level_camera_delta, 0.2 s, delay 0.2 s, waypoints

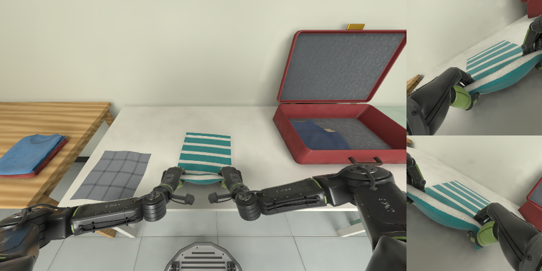R 80 601 309, -21 93 31, 1 -31 95, 11, tips 16 34 123, 21 59 125, 4 60 125, -13 58 122, -28 57 110. L -91 600 306, 20 93 31, -1 32 -95, 5, tips 17 -42 121, 21 -62 125, 4 -62 124, -12 -61 122, -28 -62 109. Base. Head 0 46. Camera 624, 0 72 70, 100 0 0

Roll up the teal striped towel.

R502500498493501499489t500509497i500493498m500497499r501498499l500501500 L500498500493500500495t501486496i499511497m500505499r500503500l500502500 B499500500 E500500
